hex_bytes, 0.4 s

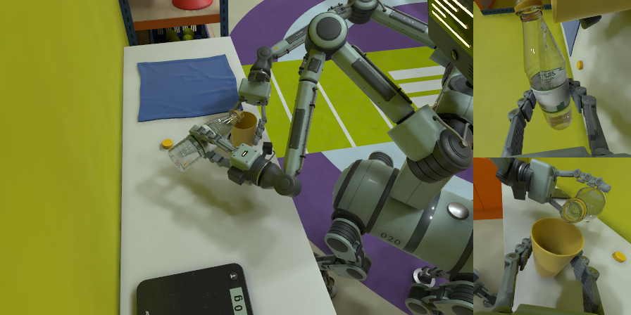R 17 673 696, -27 42 -87, -96 0 29, 65. L -86 614 614, -81 4 58, 11 99 8, 59. Camera 725, 0 74 67, 100 0 0

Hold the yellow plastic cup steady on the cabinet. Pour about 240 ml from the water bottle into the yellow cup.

80080080080080080076C80679D7F983E8048F38EC
